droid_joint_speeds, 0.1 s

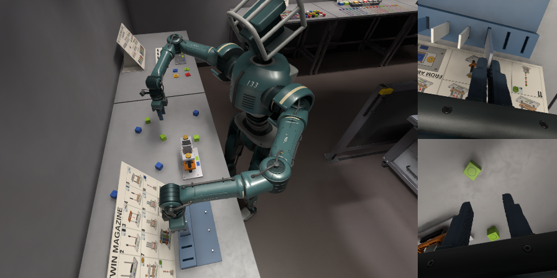R joints 102 63 -112 111 -88 78 81, 418 -299 169, -1 0 -100, -57 -82 1, 40. L joints 89 37 -95 61 93 -87 3, 584 295 182, -3 -1 -100, 35 94 -2, 4. Torso joints 502. Base. Camera 626 581 919, -33 -58 -74, -86 51 -1

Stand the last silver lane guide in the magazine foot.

[0.00, 0.00, 0.00, 0.00, 0.00, 0.00, 0.00, 0.64, 0.29, 0.01, 0.14, 0.14, 0.06, -0.38, 0.15, 1.00, 0.000, 0.000, 0.000, 0.00]
